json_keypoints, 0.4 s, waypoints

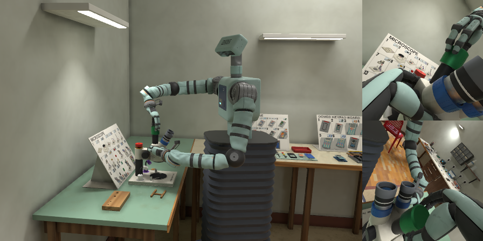R 453 27 299, 0 -1 -100, -30 95 -1, 54, tips 13 6 105, 20 72 105, 5 72 105. L 436 56 190, -7 -99 -13, -99 9 -12, 72, tips 12 4 105, 19 -82 106, 5 -79 107. Base. Camera 461 1665 631, -9 -98 -17, -100 9 2
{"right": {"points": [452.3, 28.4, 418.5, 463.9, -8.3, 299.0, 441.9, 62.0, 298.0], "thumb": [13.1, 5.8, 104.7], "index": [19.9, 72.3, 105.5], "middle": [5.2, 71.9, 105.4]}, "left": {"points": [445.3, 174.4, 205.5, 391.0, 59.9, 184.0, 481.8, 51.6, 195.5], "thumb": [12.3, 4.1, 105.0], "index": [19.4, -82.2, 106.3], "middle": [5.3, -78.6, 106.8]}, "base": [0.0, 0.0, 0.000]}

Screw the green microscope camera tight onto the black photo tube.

{"right": {"points": [451.5, 29.8, 419.0, 475.2, 10.1, 299.1, 427.7, 48.0, 298.9], "thumb": [13.2, 12.2, 104.7], "index": [19.9, 63.8, 105.5], "middle": [5.2, 63.5, 105.5]}, "left": {"points": [445.4, 175.2, 205.5, 398.4, 60.1, 184.8, 474.3, 53.0, 194.6], "thumb": [11.5, -25.0, 106.0], "index": [18.5, -68.9, 108.2], "middle": [4.8, -59.3, 104.8]}, "base": [0.0, -0.1, -0.001]}
